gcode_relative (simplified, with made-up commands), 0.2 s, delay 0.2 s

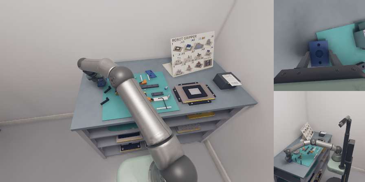R 696 311 30, 27 -24 -94, -18 -96 19, 58. Base. Head -9 49. Camera 10 138 660, 65 -10 -75, -15 -99 0

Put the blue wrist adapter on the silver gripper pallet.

G91 G1 X-0.5 Y0.1 Z8.0 A0.0 B0.0 C0.0 S47.5
